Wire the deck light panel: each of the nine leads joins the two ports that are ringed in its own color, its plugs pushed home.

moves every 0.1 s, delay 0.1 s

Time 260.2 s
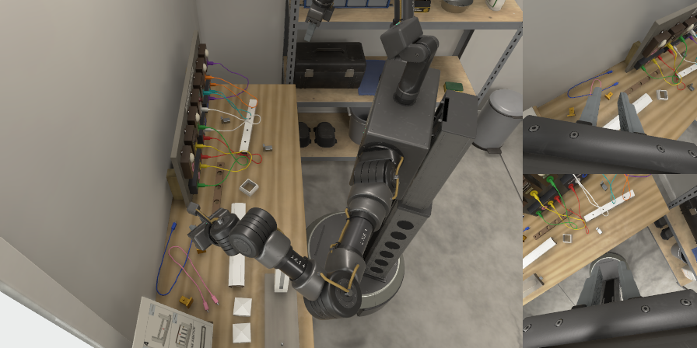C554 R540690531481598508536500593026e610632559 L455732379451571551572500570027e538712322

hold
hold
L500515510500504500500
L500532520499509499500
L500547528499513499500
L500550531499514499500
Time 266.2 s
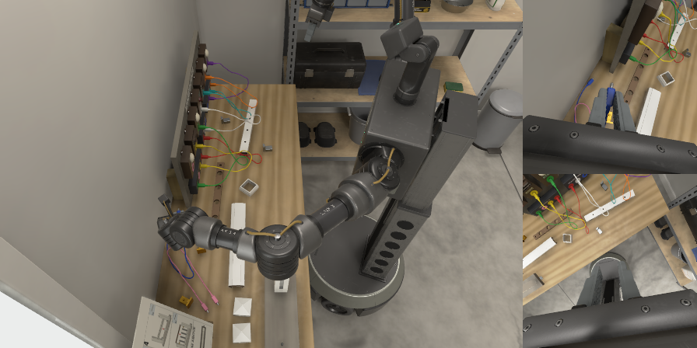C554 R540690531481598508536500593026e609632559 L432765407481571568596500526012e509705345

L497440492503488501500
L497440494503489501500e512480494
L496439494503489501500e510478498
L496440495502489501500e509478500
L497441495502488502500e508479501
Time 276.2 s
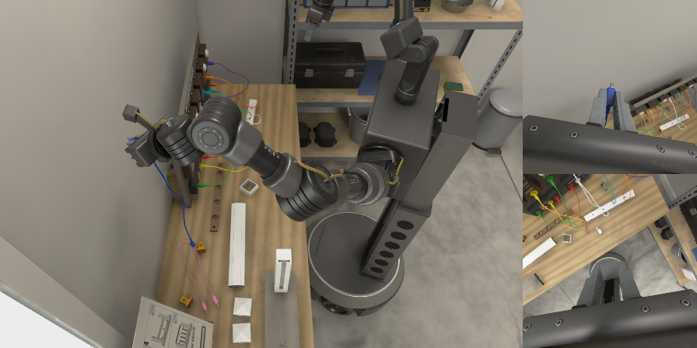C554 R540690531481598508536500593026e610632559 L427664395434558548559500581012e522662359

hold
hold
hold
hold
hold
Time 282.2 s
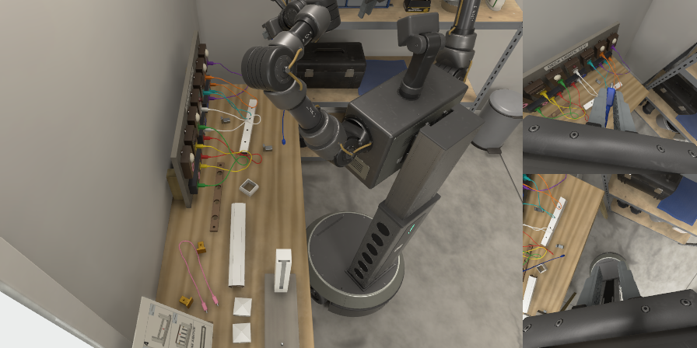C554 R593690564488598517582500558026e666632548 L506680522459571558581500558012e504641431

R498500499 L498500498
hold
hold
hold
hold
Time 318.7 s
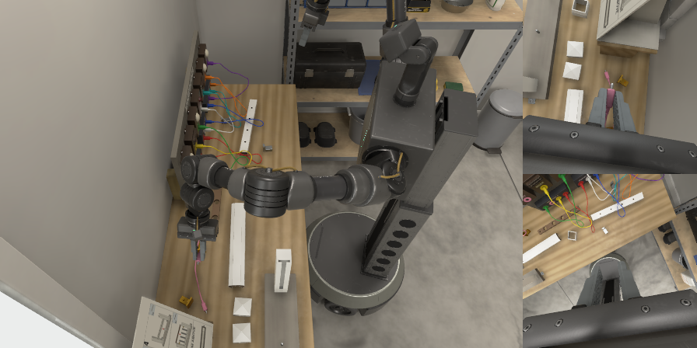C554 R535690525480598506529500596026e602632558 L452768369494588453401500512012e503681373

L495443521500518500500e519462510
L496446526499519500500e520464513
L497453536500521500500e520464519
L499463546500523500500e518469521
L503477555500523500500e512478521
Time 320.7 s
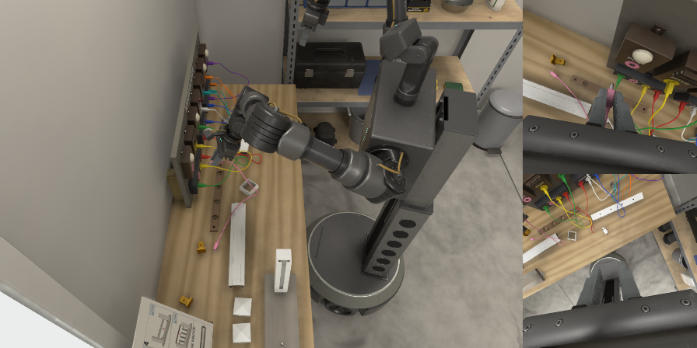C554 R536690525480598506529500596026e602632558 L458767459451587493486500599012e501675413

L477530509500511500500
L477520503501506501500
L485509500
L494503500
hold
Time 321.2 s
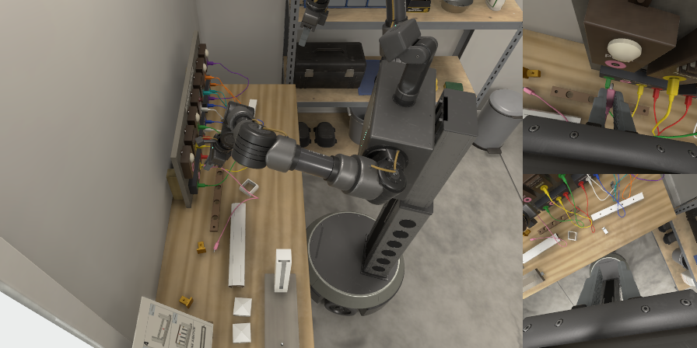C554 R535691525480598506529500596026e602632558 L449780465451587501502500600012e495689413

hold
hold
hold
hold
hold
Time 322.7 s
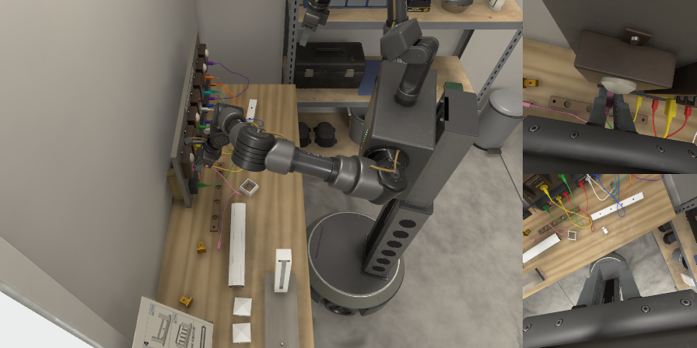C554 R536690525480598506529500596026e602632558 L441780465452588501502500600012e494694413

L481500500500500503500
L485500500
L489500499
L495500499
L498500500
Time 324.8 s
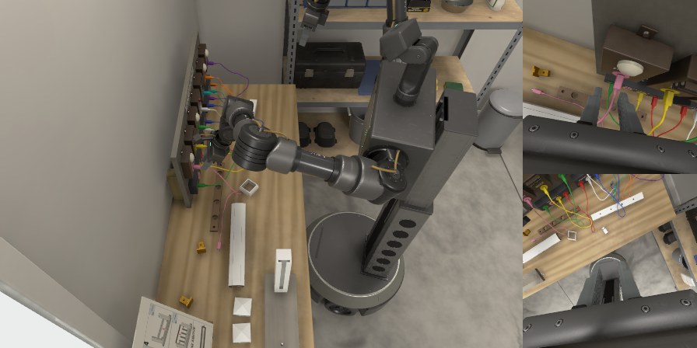C554 R536690525480598506529500596026e602632558 L449773461449586495489500599026e495689411

L515500462499479502500e506485500
L512502458498478502500e505487498
L509503456499479502500e505489497
L508503456498479502500e503492495
L507504456498479502500e504492496
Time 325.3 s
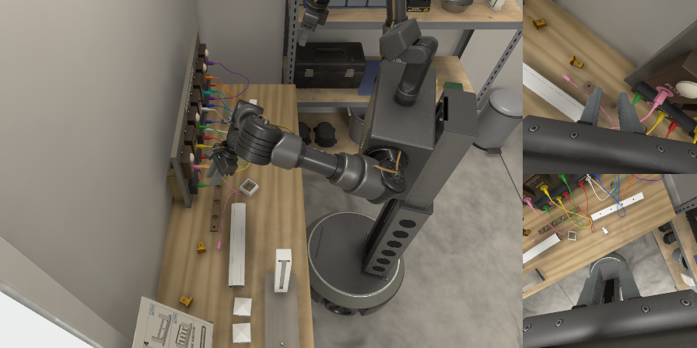C554 R535691525480598506529500596026e602632558 L455773441451584476455500589026e498681410

L507504457498479502500e502494496
L507507459498479502500e500500496
L507510463498479501500e496508495
L506517468498479501500e494515499
L505521472498479501500e492519504
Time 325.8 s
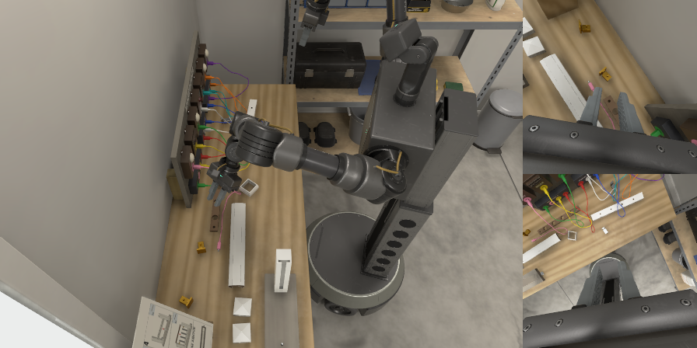C554 R535690525480598506529500596026e602632558 L459776422461582458427500568026e498680407

L505527478497479501500e493519515
L504530484497479501500e493521520
L504535490497480501500e492529523
L504538493497480501500
L504541494497480501500
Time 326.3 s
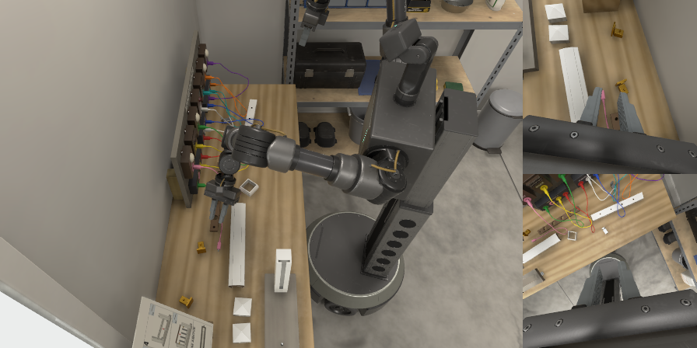C554 R535690525480598506529500596026e602632558 L460791413477579443408501539026e494691413

L503541494498479501500
L503536495498482501500
L503529497498486501500
L502517499499492500500
hold
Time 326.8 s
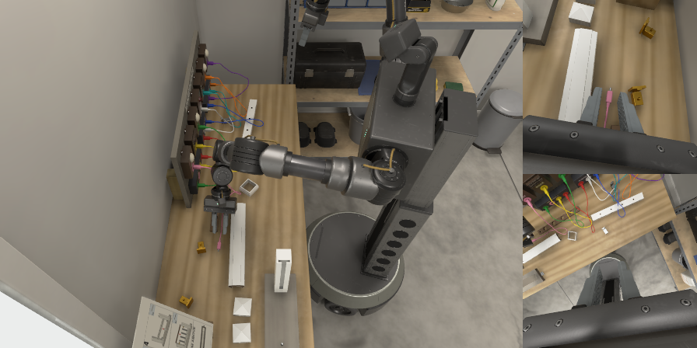C554 R535690525480598506529500596026e602632558 L462808411494576436401500510026e491711421

hold
hold
hold
L497514497500500501500
L495528494
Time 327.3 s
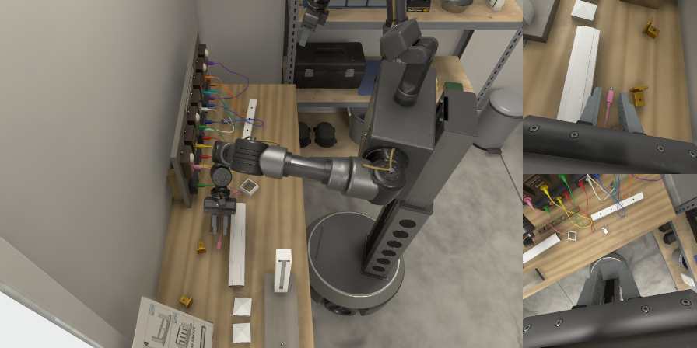C554 R535690525480598506529500596026e602632558 L462809411495577436400501509026e491713422

L495538492
L494537493500500500500
L496532494
L498525496
L500514498
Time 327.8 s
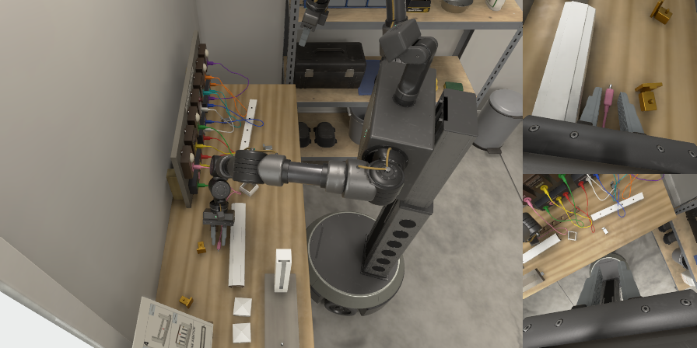C554 R535690525480598506529500596026e602632558 L459825407495576436400500508026e492726423

hold
hold
hold
L500499500500500500474
hold
hold
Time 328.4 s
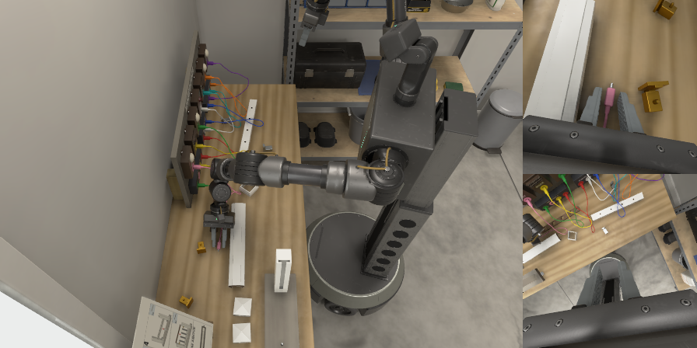C554 R535690525480598506529500596026e602632558 L459828407494576436400500509026e492730423

hold
hold
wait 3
L500486502500504500500
L499470504500508500500
L499454506500512500500
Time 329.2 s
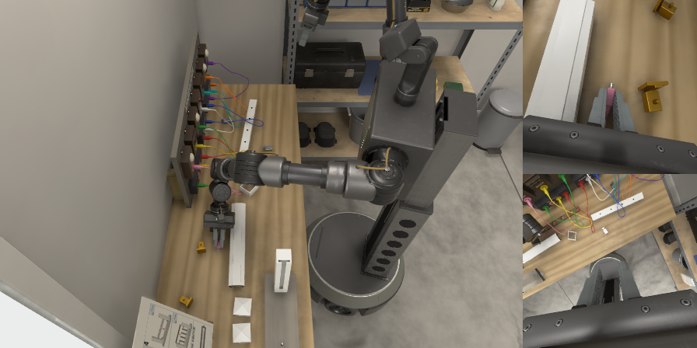C554 R535691525480598506529500596026e602632558 L459826407494576436401500510012e492728423

L500447507500514500500
L501444512500516500500
L501444516499516500500e507446498
L501446520499516500500
L501446522499516500500
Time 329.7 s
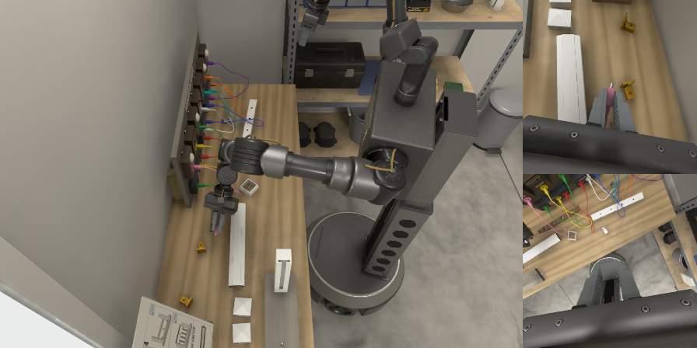C554 R535690525480598506529500596026e602632558 L459802412478576439406499534012e492704418

L502447523500516500500e517448508
L502447523500516500500e521447510
L502449528500517500500e522452510
L503455534500518500500e520462508
L503466543499519500500e518472515
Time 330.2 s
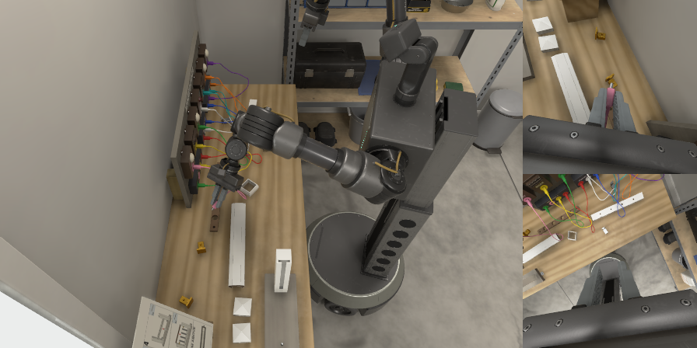C554 R535691525480598506529500596026e602632558 L460776423462576447419499558012e500680421

L503478549499519500500e516482522
L503492555500518500500
L504502558500517500500
L504510559500517500500
L503514557500517501500
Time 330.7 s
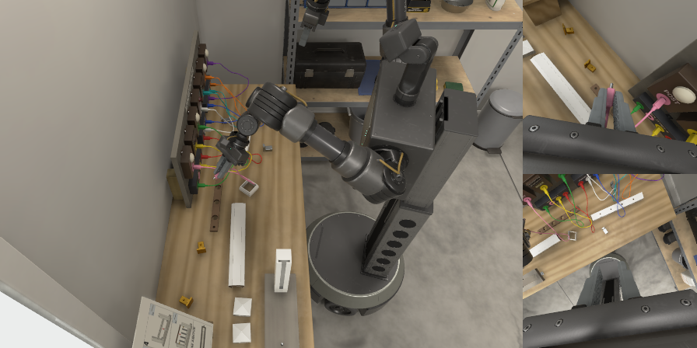C554 R535690525480598506529500596026e602632558 L462766447447575461440500580012e507672432

L500521552500518501500
L497527545500518500500
L493535535501518500500
L490540525501517500500e486534504
L488542514501515500500e478542491
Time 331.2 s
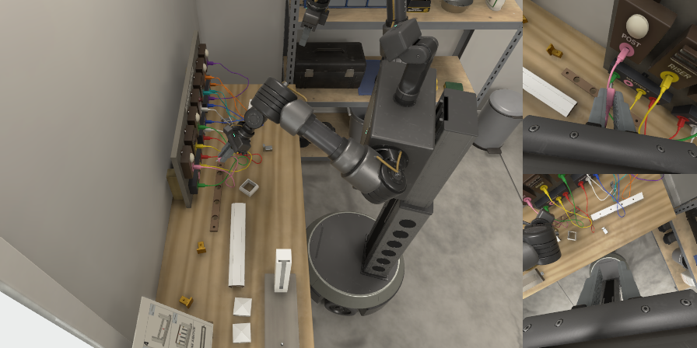C554 R535690525480598506529500596026e602632558 L462777471438575477466501594012e508682445

L486542507500513500500e478542486
L486542503500513501500e478543480
L486542503501513501500e480544478
L487541503501512501500e481547474
L486540502500511500500e484547474
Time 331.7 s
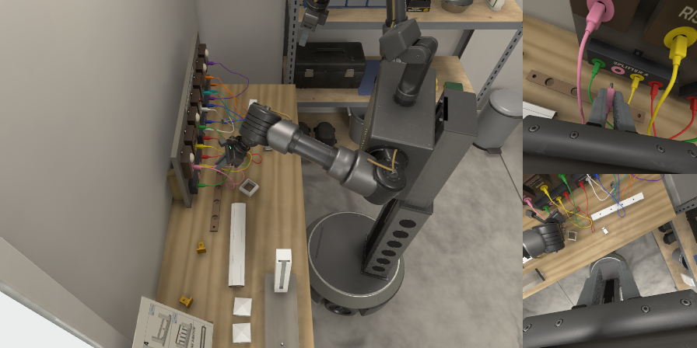C554 R535690525480598506529500596026e602632558 L457796476434575491487501599012e498702440

L484531501500509500500e488539474
L482522500e492530480
L487510499501502501500
hold
hold
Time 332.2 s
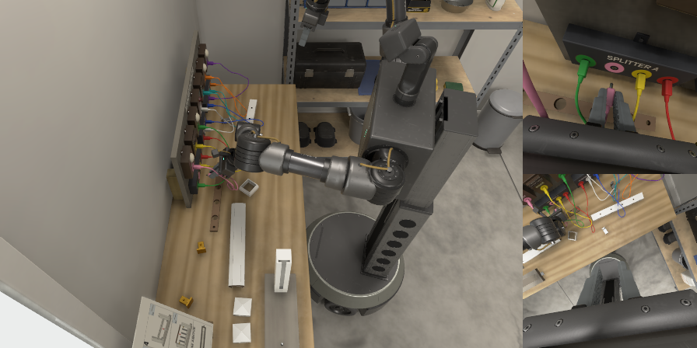C554 R535690525480598506529500596026e602632558 L449811478434575500501500600012e493719430

hold
hold
hold
L490501499500501499500
L482501500
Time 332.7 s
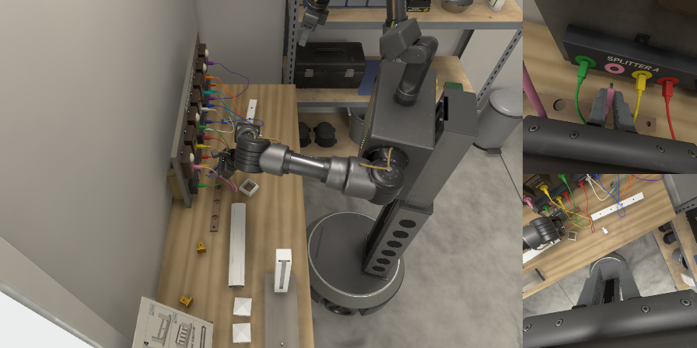C554 R535690525480598506529500596026e602632558 L449811477433574501501500600012e493719430

L478500499
L482500500500500500500e499506496
L484500500e498508495
L486500500e499508496
L482500500e501507498
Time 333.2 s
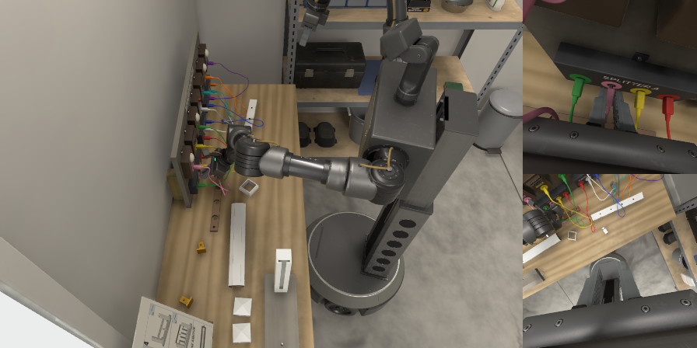C554 R536690525480598506529500596026e602632559 L441811478434575501502500600012e493721428

L480501499
L483501500
L484501499
L488501499
L493501499
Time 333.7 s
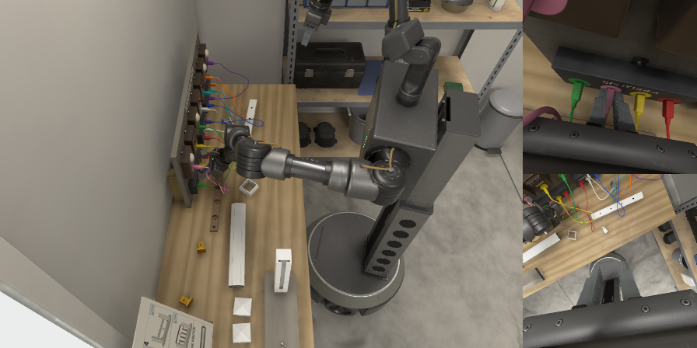C554 R537690525480598506529500596026e602632558 L440811478435576501502500600012e493722427

L497501500
L499501500
L499501500
hold
hold
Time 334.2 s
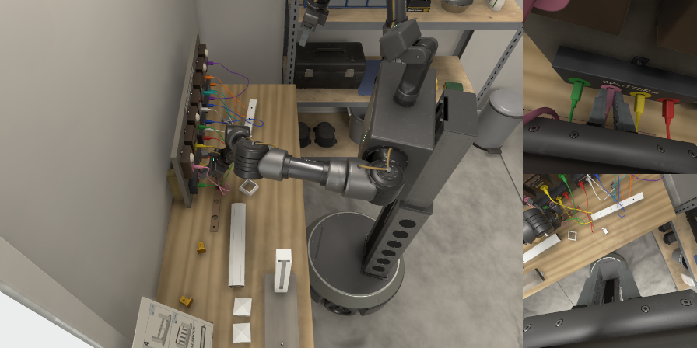C554 R535690525480598506529500596026e602632558 L440811478434575501502500600012e492722427

L499501500500500500514
hold
hold
L500500500
hold
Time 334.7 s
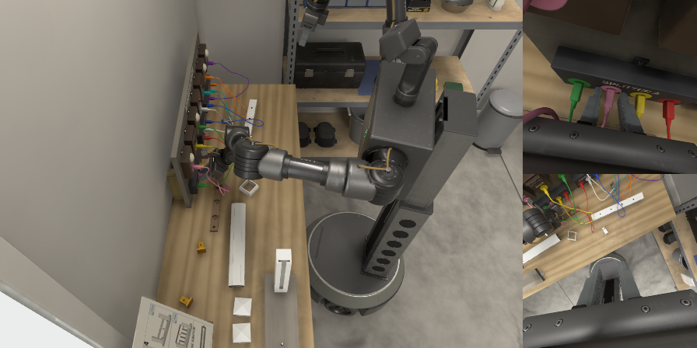C554 R535691525480598506529500596026e602632558 L439811478434575501502500600026e492722427

hold
L508491500
L516482500
L524472501
L530467501
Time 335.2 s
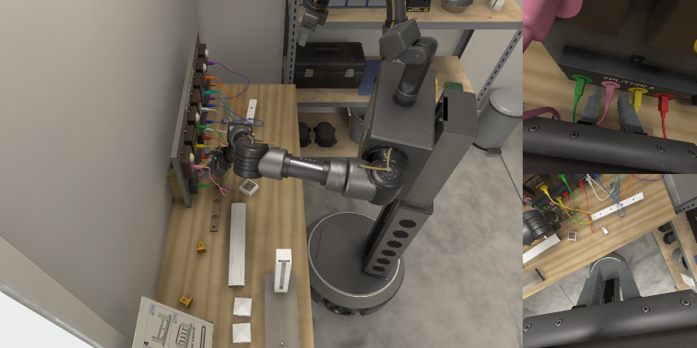C554 R535691525480598506529500596026e602632558 L442808477434575502502500600026e492720426

L534462502
L537460503500499501500e507461512
L538460504e513450522
L537460505499500501500e521441530
L537460507499500501500e526442531
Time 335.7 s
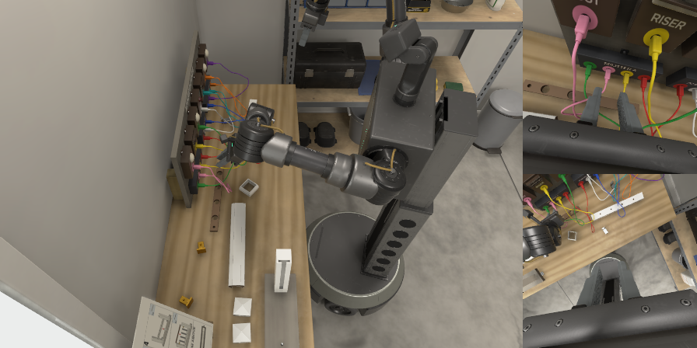C554 R535690525480598506529500596026e602632558 L460789478433574502502499600026e494704429

L537460510499499502500e531444533
L536461513500499502500e537448535
L535462516500499502500e540452533
L535462518499500503500e539460529
L534462519499500503500e541463526
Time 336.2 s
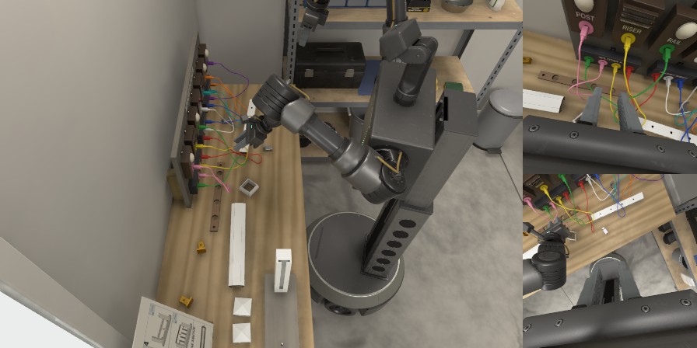C554 R535691525480598506529500596026e602632558 L478770484430572501502500600026e510677444

L533462519500500503500e545464524
L533462519500500503500e544467520
L530467517500500503500e532478513
L524474514500500503500e516491507
L514485508e505499503
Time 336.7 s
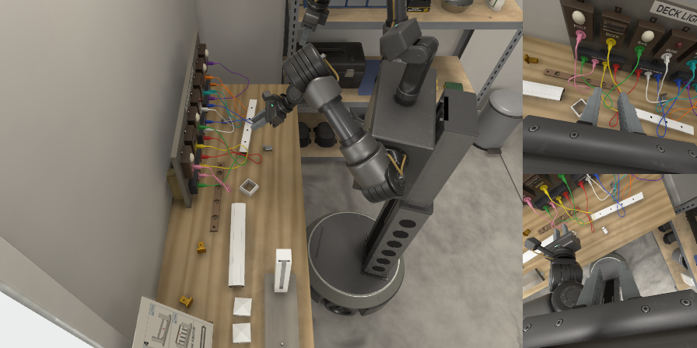C554 R536690525480598506529500596026e602632558 L494752493426568501502500600026e529661454

hold
L499499500
L499500500
hold
hold
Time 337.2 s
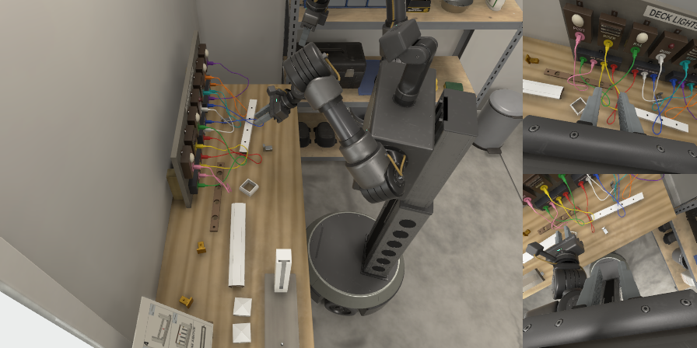C554 R535690525480598506529500596026e602632558 L496750494426567501502500600026e531661455

hold
hold
hold
hold
hold
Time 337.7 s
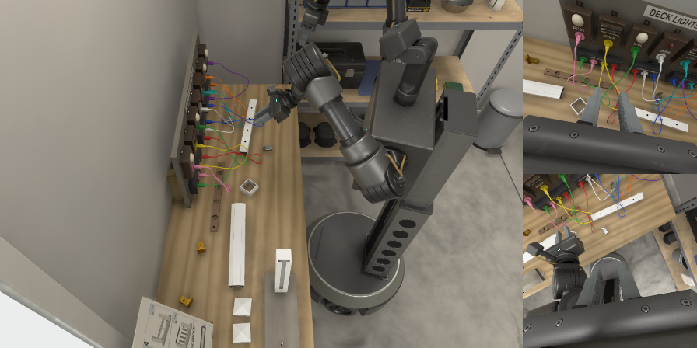C554 R535690525480598506529500596026e602632558 L496750494426567501502500600026e531661455

hold
hold
hold
hold
hold
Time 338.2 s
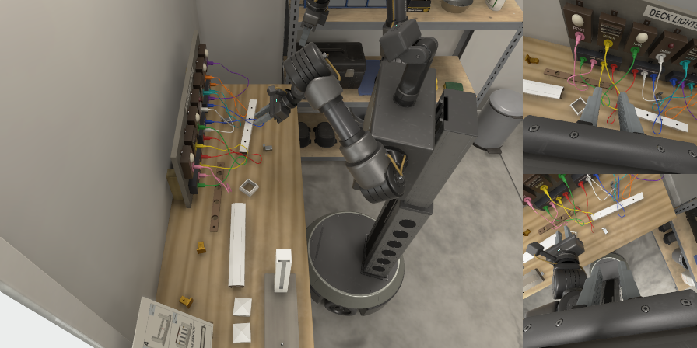C554 R535690525480598506529500596026e602632558 L496750494426567501502500600026e531661455

done
